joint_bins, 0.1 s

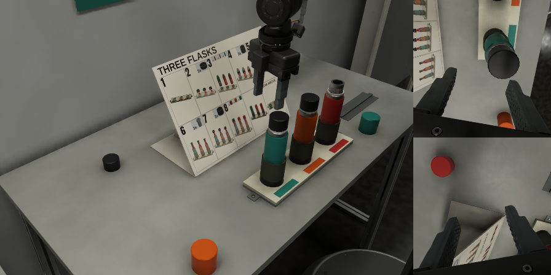R joints 131 53 -126 121 -77 19 64, 432 -379 275, 0 -1 -100, -100 3 0, 56. L joints 125 9 -122 117 -52 20 -118, 440 89 249, 1 -1 -100, -74 68 -1, 62. Torso joints 760. Base. Camera 381 869 687, 20 -79 -58, -97 -25 0

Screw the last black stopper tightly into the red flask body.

130 128 129 131 127 128 131 130 129 129 129 131 128 127 130 143 128 148 128 122
